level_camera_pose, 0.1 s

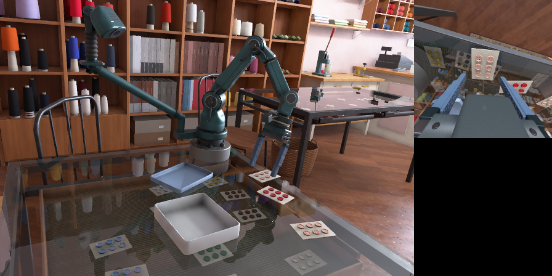R 210 393 916, -26 95 -20, 62 0 -79, 80. Camera 426, 3 32 95, 100 -8 0
R552598479474595480562500421080

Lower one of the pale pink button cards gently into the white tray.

R553599479475595480562500421080
